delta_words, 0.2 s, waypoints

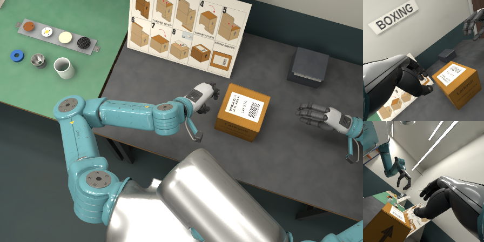R 365 1061 375, -80 50 32, -46 -87 20, 34, tips 15 22 124, 21 71 125, 4 71 125. L 84 1042 412, 33 93 14, -48 29 -83, 26, tips 15 -26 125, 21 -68 125, 4 -68 125. Base. Camera 2102, 0 95 32, 100 0 0

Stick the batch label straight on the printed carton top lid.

done
